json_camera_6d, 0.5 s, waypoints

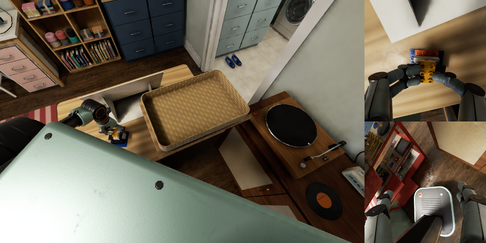R 207 445 787, -14 -12 98, 86 49 18, 126, tips 0 -75 146, 12 74 147, -12 74 147. L -366 59 829, -2 47 88, 100 -1 3, 19, tips 0 21 129, 12 -15 130, -12 -15 130. Base. Camera 1669, 0 -47 -88
{"right": {"position": [0.207, 0.445, 0.787], "rotation": [0.500, -0.865, -0.034, 0.855, 0.487, 0.177], "gripper": 0.126, "thumb": [0.000, -0.075, 0.146], "index": [0.012, 0.074, 0.147], "middle": [-0.012, 0.074, 0.147]}, "left": {"position": [-0.366, 0.059, 0.829], "rotation": [-0.022, -0.885, 0.466, 1.000, -0.010, 0.027], "gripper": 0.019, "thumb": [0.000, 0.021, 0.129], "index": [0.012, -0.015, 0.130], "middle": [-0.012, -0.015, 0.130]}, "base": [0.000, 0.000, 0.000]}

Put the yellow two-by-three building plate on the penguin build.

{"right": {"position": [0.207, 0.446, 0.787], "rotation": [0.500, -0.865, -0.034, 0.855, 0.487, 0.177], "gripper": 0.126, "thumb": [0.000, -0.075, 0.146], "index": [0.012, 0.074, 0.147], "middle": [-0.012, 0.074, 0.147]}, "left": {"position": [-0.368, 0.062, 0.831], "rotation": [-0.026, -0.880, 0.475, 1.000, -0.017, 0.022], "gripper": 0.004, "thumb": [0.000, 0.015, 0.127], "index": [0.012, -0.010, 0.128], "middle": [-0.012, -0.010, 0.128]}, "base": [0.000, 0.000, 0.000]}
